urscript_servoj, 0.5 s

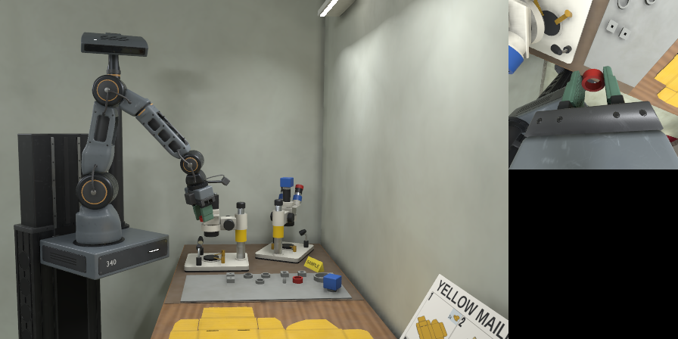R joints -42 2 136 13 31 -42, 297 242 1016, 7 23 -97, 96 -29 1, 32. Torso joints 546. Base. Camera 1295 -915 1306, -56 82 -9, 82 57 1
servoj([-0.7315, 0.0279, 2.3724, 0.2309, 0.5440, -0.7334])
rq_move(167)
set_torso([0.546])
set_base([0.000, 0.000, 0.0000])

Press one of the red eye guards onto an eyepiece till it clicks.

servoj([-1.0838, -0.3315, 2.4950, -0.1209, 0.5600, 0.2371])
rq_move(255)
set_base([0.000, 0.000, -0.0005])
